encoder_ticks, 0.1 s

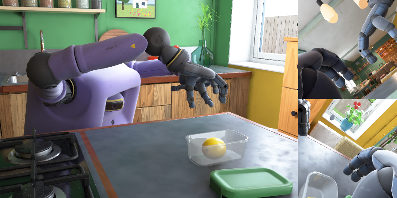R joints 136 52 -106 80 101 -54 9, 679 -315 159, 20 8 -98, 92 34 22, 63, tips 17 1 106, 26 80 107, 7 80 107. L joints 114 4 -99 75 -1 -25 106, 671 -172 140, 56 -59 -59, -42 41 -81, 44, tips 17 -10 106, 26 -70 107, 7 -70 107. Torso joints 201. Camera 826 -1036 329, -39 89 -23, 92 40 0
3592,2634,841,2958,3195,1436,2152,63,17,1,106,26,80,107,7,80,107,3347,2090,923,2906,2032,1763,3250,44,17,-10,106,26,-70,107,7,-70,107,201

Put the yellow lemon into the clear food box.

done
